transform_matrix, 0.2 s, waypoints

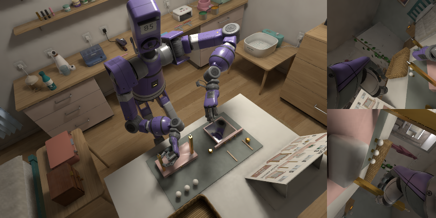R 476 -243 132, 4 -98 -17, 100 5 -5, 22, tips 15 28 125, 23 65 126, 6 65 125, -10 40 66. L 513 60 291, 48 -15 -87, -52 75 -41, 20, tips 15 -29 125, 24 -65 125, 6 -64 125, -10 -40 66. Base. Camera 935 -371 1087, -60 26 -75, 55 82 -15
right matrix: -0.054 0.998 0.042 0.476 0.172 0.051 -0.984 -0.243 -0.984 -0.046 -0.174 0.132; gripper: 0.022; thumb: 0.015 0.028 0.125; index: 0.023 0.065 0.126; middle: 0.006 0.065 0.125; ring: -0.010 0.040 0.066
left matrix: -0.712 -0.516 0.476 0.513 -0.642 0.752 -0.146 0.060 -0.283 -0.410 -0.867 0.291; gripper: 0.020; thumb: 0.015 -0.029 0.125; index: 0.024 -0.065 0.125; middle: 0.006 -0.064 0.125; ring: -0.010 -0.040 0.066
base: 0.000 0.000 0.000

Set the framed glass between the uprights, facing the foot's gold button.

right matrix: -0.054 0.998 0.042 0.476 0.172 0.051 -0.984 -0.206 -0.984 -0.046 -0.174 0.161; thumb: 0.016 0.028 0.124; index: 0.023 0.065 0.125; ring: -0.010 0.041 0.065
left matrix: -0.617 -0.687 0.385 0.524 -0.764 0.639 -0.084 0.113 -0.188 -0.346 -0.919 0.248; gripper: 0.026; thumb: 0.015 -0.026 0.125; index: 0.024 -0.068 0.125; middle: 0.006 -0.067 0.125; ring: -0.010 -0.040 0.065
